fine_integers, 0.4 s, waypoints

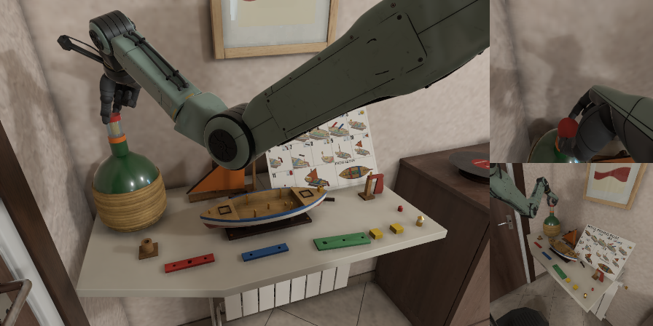R 725 443 342, 13 36 -92, 94 -34 0, 25, tips 21 25 148, 22 85 150, 8 54 76, -14 51 68. Camera -116 338 569, 85 -27 -46, -32 -95 -3
72462,44282,34175,-23573,-16489,-4692,2502,2108,2541,14834,2218,8518,14981,823,5387,7642,-1355,5131,6778

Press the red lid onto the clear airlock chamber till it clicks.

72580,44393,32685,-23585,-16498,-4597,1005,2409,6073,13753,2579,5058,13810,828,5302,7609,-1353,5128,6788
